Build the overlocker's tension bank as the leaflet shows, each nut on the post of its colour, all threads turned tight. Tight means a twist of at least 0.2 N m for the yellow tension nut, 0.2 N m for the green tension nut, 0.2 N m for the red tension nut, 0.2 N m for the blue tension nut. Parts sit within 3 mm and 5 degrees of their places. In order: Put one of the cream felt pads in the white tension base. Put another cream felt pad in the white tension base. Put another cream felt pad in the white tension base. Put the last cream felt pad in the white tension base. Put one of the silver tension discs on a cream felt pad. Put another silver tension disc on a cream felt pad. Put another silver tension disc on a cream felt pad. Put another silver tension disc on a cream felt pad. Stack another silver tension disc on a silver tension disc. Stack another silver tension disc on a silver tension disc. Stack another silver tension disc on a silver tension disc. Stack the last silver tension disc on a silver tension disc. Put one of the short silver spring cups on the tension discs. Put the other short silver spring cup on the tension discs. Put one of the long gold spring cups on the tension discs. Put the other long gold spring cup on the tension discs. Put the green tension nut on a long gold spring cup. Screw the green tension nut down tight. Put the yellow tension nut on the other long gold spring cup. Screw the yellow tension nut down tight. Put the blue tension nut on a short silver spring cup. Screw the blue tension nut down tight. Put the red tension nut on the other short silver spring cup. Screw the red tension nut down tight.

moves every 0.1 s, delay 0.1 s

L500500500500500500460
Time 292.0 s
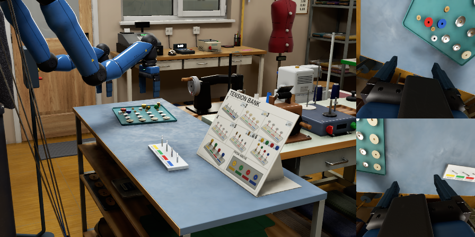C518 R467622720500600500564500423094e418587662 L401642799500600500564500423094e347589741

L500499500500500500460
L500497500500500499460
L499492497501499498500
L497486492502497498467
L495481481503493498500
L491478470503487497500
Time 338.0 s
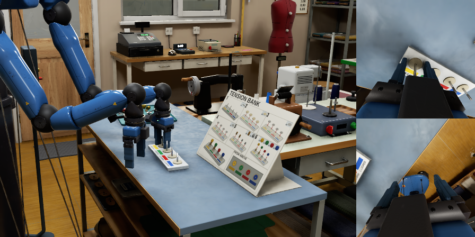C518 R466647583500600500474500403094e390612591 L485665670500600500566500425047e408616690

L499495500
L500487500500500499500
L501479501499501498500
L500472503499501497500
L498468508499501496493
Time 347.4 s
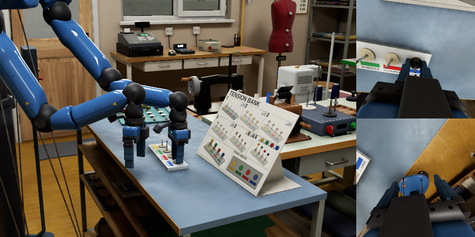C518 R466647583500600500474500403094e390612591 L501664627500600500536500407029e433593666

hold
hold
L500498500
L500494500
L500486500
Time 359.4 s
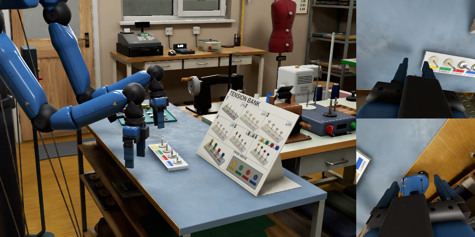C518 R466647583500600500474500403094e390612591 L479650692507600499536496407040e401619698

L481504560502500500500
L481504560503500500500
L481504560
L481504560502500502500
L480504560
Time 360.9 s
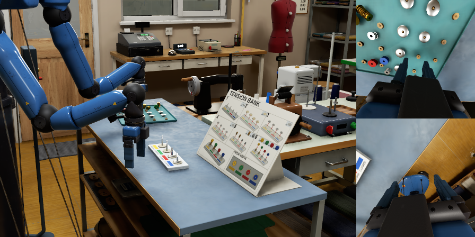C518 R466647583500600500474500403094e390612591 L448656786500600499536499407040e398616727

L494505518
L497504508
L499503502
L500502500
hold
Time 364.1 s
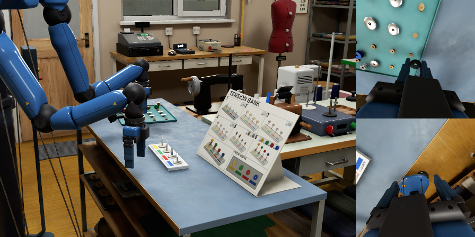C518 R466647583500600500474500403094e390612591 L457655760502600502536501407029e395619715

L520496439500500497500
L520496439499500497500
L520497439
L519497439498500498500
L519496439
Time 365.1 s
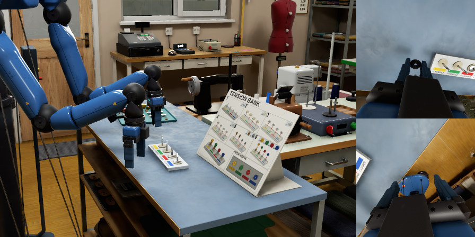C518 R466647583500600500474500403094e390612591 L478650693507600501536498407029e398620698

L518496440499501503500
L517499442499501503500
L516501449500500503500
L513501458500500503500
L509503470
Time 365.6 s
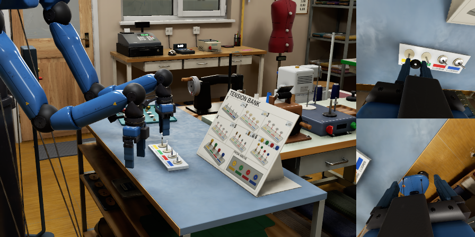C518 R466647583500600500474500403094e390612591 L488650663501600500536500407029e413614688

L506505481
L503504491500500500500
L501502497
hold
hold
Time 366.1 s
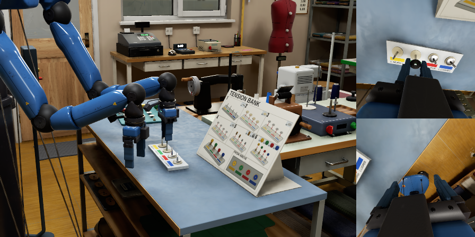C518 R466647583500600500474500403094e390612591 L490652656500600500536500407029e417611683

L501502500
L501504500
L500503501
L499503501
L499507500
L500511500
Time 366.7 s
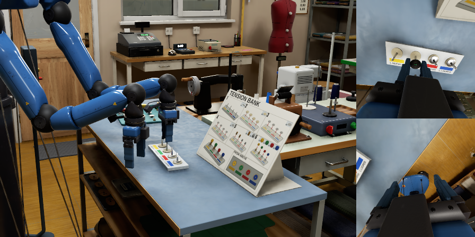C518 R466647583500600500474500403094e390612591 L490653656500600500536500407029e417611683

L500514500
L500516500
L500517500
L500515500
L500510500
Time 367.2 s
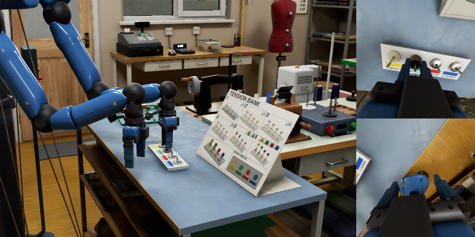C518 R466647583500600500474500403094e390612591 L490661656500600500536500407029e416611684

L500505500500500500511
hold
hold
hold
hold
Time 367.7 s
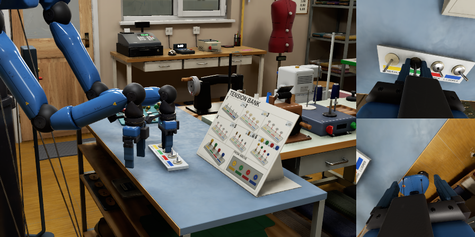C518 R466647583500600500474500403094e390612591 L490664656500600500536500407034e416612684

hold
hold
L500498500
L500494500
L500486500
L499479501
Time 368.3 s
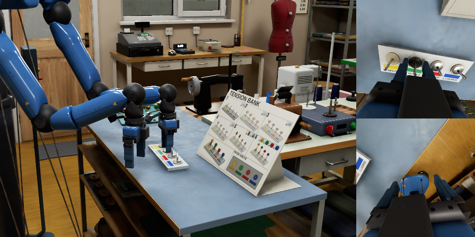C518 R466647583500600500474500403094e390612591 L490662656500600500536500407040e416612684

L499473505
L498470512499500499500
L495476526499500498500
L492487541499500497500
L490496552500500497500
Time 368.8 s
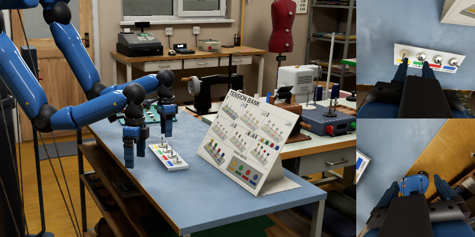C518 R466647582500600500474500403094e390612591 L489649664502600499536498407040e415612686

L489501558500500497500
L489503561501500498500
L488504561
L488504561502499499500
L488504562
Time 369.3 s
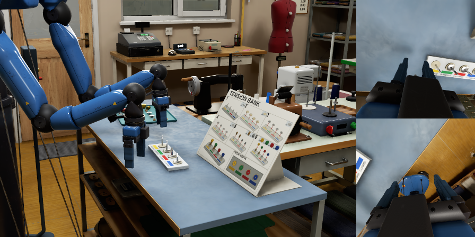C518 R466647583500600500474500403094e390612591 L482649696507600499536497407040e404618698

L488504562502500501500
L487504562
L487504562501500502500
L488504562501500503500
L488504562501500503500
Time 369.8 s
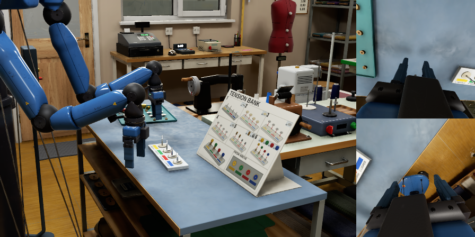C518 R466647583500600500474500403094e390612591 L475652730505600501536499407040e400619706

L487504562500500503500
L488504561500500503500
L488504561
L488504562500500501500
L488503562500500501500
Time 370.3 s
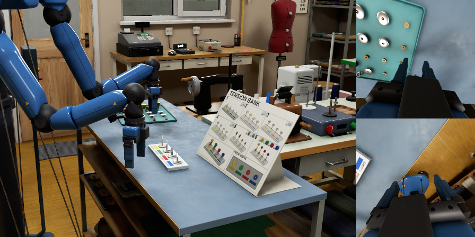C518 R466647583500600500474500403094e390612591 L468654763501600500536499407040e403616718

L488503561
L489503558
L491504550
L492504542
L495505530
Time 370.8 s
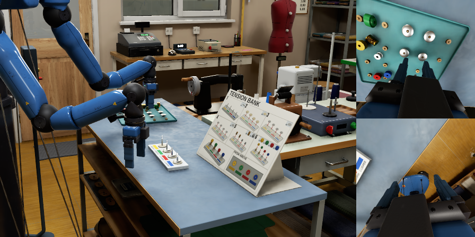C518 R466647583500600500474500403094e390612591 L461656793500600499536499407040e408609734

L497505518
L499504508
L500503503
hold
hold
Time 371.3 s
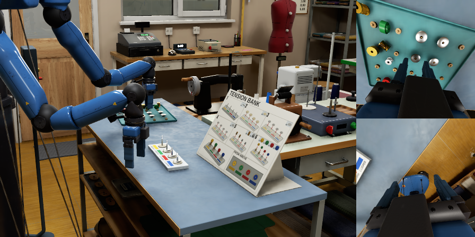C518 R466647583500600500474500403094e390612591 L460659801500600500536500407040e409606740

hold
L500502500
L500504500
L500509500
L500514500
L500514500
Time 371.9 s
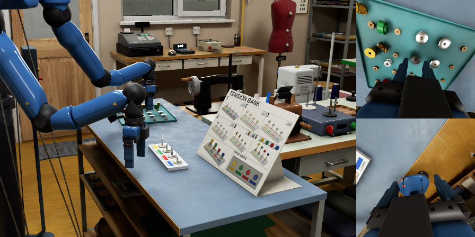C518 R466647583500600500474500403094e390612591 L460662801500600500536500407040e409606740

L500511500
L500507500
L500504500500500500483
hold
hold
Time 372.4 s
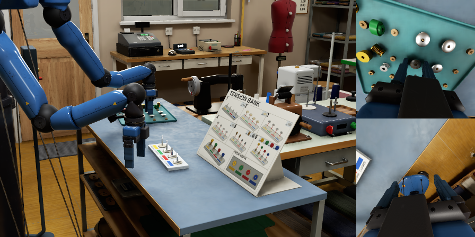C518 R466647583500600500474500403094e390612591 L460666801500600500536500407040e409606740

hold
hold
hold
hold
L500498500
L500494500
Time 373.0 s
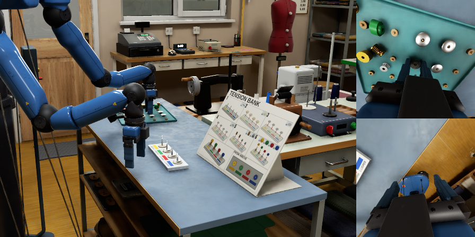C518 R466647583500600500474500403094e390612591 L460666801500600500536500407029e409606740

L500487499
L500482495
L503480482
L505482467
L508488452
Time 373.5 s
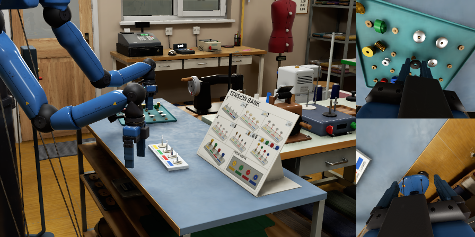C518 R466647583500600500474500403094e390612591 L461659797500600500536500407029e408607737

L510493443
L510495439
L510496437
L511497437500500500500
L511497437500500499500
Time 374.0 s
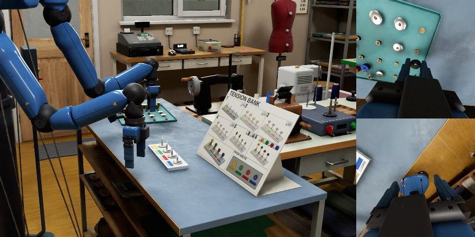C518 R466647583500600500474500403094e390612591 L467654767500600500536500407029e404615721

L511496437500500498500
L511496437500500497500
L512496436500500497500
L512497436499500498500
L511497437499500498500
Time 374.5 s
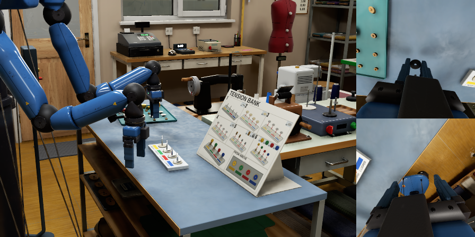C518 R466647583500600500474500403094e390612591 L473652733504600502536501407029e399619707

L512496437498500498500
L512495436
L511495437498500499500
L511496438
L511497441498500500500
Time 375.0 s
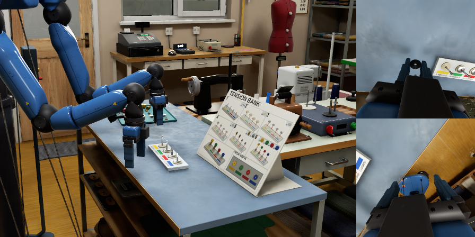C518 R466647583500600500474500403094e390612591 L480650698506600501536498407029e401619699

L509499447499500501500
L507501456499500503500
L505503469499500503500
L503505480500500503500
L501505490501500503500
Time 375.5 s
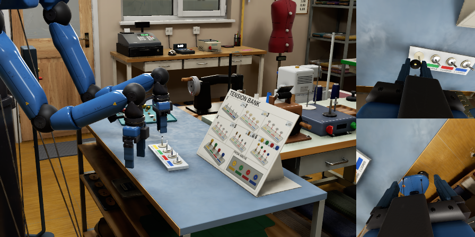C518 R466647583500600500474500403094e390612591 L484650672503600499536498407029e409616691

L500503497500500502500
L499501500500500501500
hold
hold
L500502501
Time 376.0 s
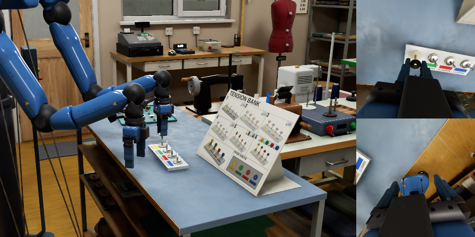C518 R466647583500600500474500403094e390612591 L485652670500600500536500407029e410615690

L501503501
L500503500
L500503500
L500507500
L500511500
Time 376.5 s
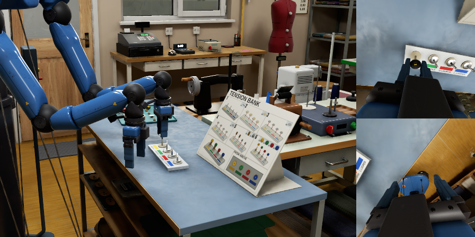C518 R466647583500600500474500403094e390612591 L485653670500600500536500407029e410615690

L500514500
L500516500
L500516500
L500514500
L500510500
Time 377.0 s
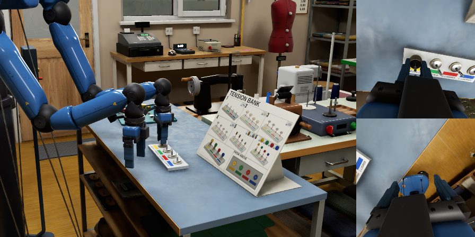C518 R466647583500600500474500403094e390612591 L485661670500600500536500407029e409616690

L500505500500500500511
hold
L500500500
hold
hold
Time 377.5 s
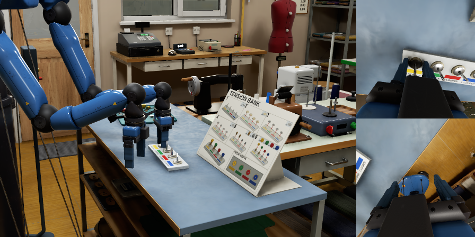C518 R466647583500600500474500403094e390612591 L485664670500600500536500407040e408616690

L499498500
L500494500
L500487500499500499500
L500479501499500498500
L499473504499500497500
